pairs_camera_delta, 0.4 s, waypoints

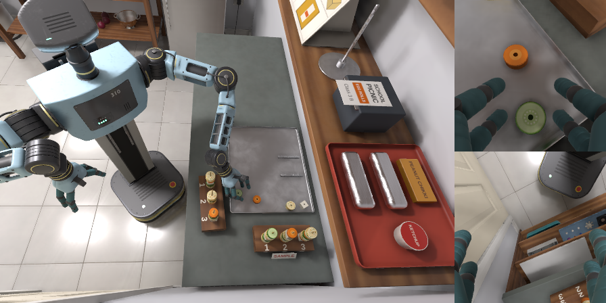R -460 119 755, -9 48 87, 41 -78 47, 112, tips 19 -66 131, 19 66 131, -19 66 131, -19 -66 131. L 62 177 1029, 49 69 54, -52 72 -45, 47, tips 19 31 131, 19 -32 131, -19 -32 131, -19 32 131. Base. Camera 1027, 8 -48 -87

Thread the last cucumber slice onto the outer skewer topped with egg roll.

R: position x=+0 y=+0 z=+0 rotation rx=+0.0 ry=-0.1 rz=+0.0 index index_x=+0 index_y=+0 index_z=+0 middle middle_x=+0 middle_y=+0 middle_z=+0 ring ring_x=+0 ring_y=+0 ring_z=+0 | L: position x=-2 y=+10 z=+17 rotation rx=+0.0 ry=+0.0 rz=+0.0 grip=-19 thumb thumb_x=+0 thumb_y=-10 thumb_z=-1 index index_x=+0 index_y=+11 index_z=+0 middle middle_x=+0 middle_y=+8 middle_z=+0 ring ring_x=+0 ring_y=-9 ring_z=+0 | base forward=+0 left=+0 turn_left=+0.0
